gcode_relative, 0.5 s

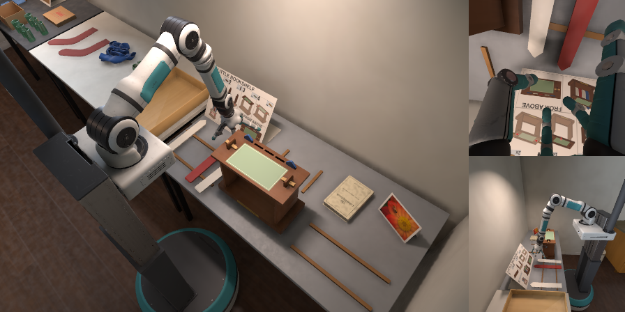R 594 50 174, 25 2 -97, 68 71 19, 61, tips 0 -38 147, 113 -37 129, 23 31 147, -23 31 147, -113 -37 129. Base. Camera -127 -747 1365, 39 46 -79, 67 -73 -9

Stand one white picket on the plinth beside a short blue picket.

G91 G1 X-3.1 Y-2.3 Z-14.8 A-2.0 B2.9 C4.1 S60.5
